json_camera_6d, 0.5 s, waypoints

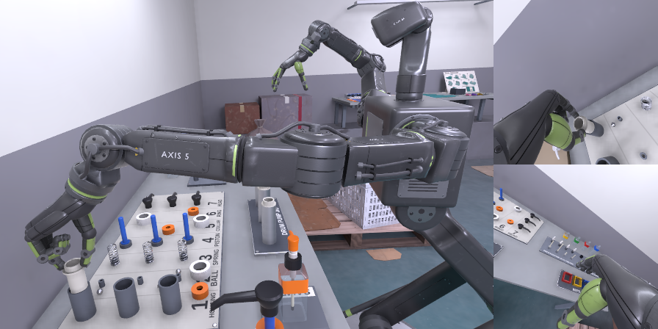R 167 -294 1118, 4 95 31, -99 -1 16, 96, tips 15 -12 123, 21 106 124, 4 106 125, -13 107 122, -28 104 102. L -297 164 494, 5 95 31, 99 -9 12, 12, tips 15 -27 124, 15 -65 125, 6 -44 70, -9 -40 62, -21 -39 56. Base. Camera 413, -4 -95 -31
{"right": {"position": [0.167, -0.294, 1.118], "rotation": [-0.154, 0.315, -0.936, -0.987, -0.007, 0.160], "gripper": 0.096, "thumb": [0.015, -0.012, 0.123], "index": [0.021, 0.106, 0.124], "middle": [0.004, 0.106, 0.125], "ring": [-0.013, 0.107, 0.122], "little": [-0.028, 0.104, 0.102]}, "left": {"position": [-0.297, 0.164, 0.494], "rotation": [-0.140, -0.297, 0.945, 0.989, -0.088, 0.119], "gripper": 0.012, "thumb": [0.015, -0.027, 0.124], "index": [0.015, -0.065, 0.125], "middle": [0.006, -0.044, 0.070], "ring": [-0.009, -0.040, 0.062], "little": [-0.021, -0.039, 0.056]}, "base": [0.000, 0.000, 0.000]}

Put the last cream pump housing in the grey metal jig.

{"right": {"position": [0.167, -0.294, 1.118], "rotation": [-0.154, 0.315, -0.937, -0.987, -0.008, 0.159], "gripper": 0.096, "thumb": [0.015, -0.012, 0.123], "index": [0.021, 0.106, 0.124], "middle": [0.004, 0.106, 0.125], "ring": [-0.013, 0.107, 0.122], "little": [-0.028, 0.104, 0.102]}, "left": {"position": [-0.296, 0.087, 0.476], "rotation": [-0.131, -0.298, 0.945, 0.990, -0.086, 0.110], "gripper": 0.000, "thumb": [0.016, -0.035, 0.122], "index": [0.016, -0.057, 0.124], "middle": [0.007, -0.044, 0.065], "ring": [-0.010, -0.040, 0.059], "little": [-0.021, -0.040, 0.053]}, "base": [0.000, 0.000, 0.000]}
